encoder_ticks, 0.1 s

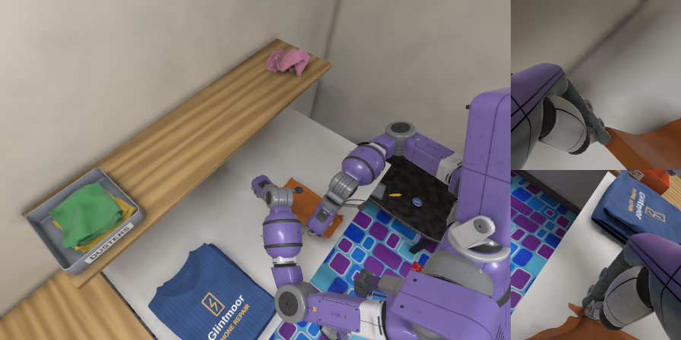R joints 92 32 -87 118 71 -58 -3, 359 38 903, 0 -9 -100, 4 100 -9, 0, tips 14 42 123, 21 49 125, 4 47 124, -13 47 122. L joints 71 23 -50 89 33 -65 29, 607 38 904, 7 -9 -99, -94 34 -10, 0, tips 11 -52 120, 20 -41 122, 2 -55 129, -12 -47 121. Torso joints 452. Base. Camera 305 451 1826, 36 -42 -83, -76 -65 0
3091,2414,1053,3389,2851,1382,2018,0,14,42,123,21,49,125,4,47,124,-13,47,122,2858,2312,1475,3061,2424,1305,2377,0,11,-52,120,20,-41,122,2,-55,129,-12,-47,121,452,0,0,2048

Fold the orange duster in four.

3079,2366,1035,3347,2824,1393,2032,0,21,80,99,18,23,110,5,36,118,-13,47,122,2834,2336,1481,3062,2410,1324,2383,0,21,-83,99,18,-24,111,5,-34,117,-12,-47,121,451,0,0,2048
